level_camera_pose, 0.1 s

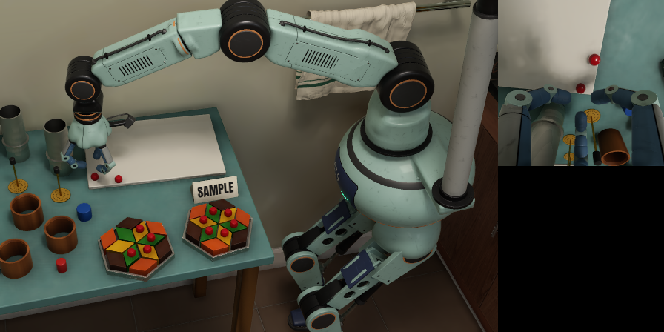R -272 1192 1177, 0 100 0, -19 0 -98, 31, tips 0 -23 133, 20 12 133, -20 12 133. Base. Camera 1248, 5 70 71, 100 -8 0
R432798544500600500481500402031t500500500i500500500m500500500 B500500500

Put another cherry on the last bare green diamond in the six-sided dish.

R432803544499600500480500402031t500499500i501499500
